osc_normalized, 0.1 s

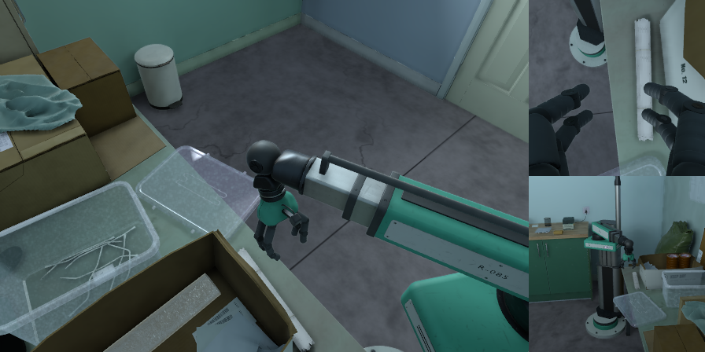R 336 414 166, -34 -15 -93, -40 92 0, 63, tips 18 -40 147, 18 40 146, -18 40 146, -18 -40 146. Camera -62 550 931, 62 -13 -77, -20 -98 0

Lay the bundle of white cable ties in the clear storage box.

[0.000, 0.000, -0.003, 0.000, 0.000, 0.007, -0.01, 0.000, 0.000, 0.000, 0.000, 0.000, 0.000, 0.000, 0.000, 0.000, 0.000, 0.000, 0.000]
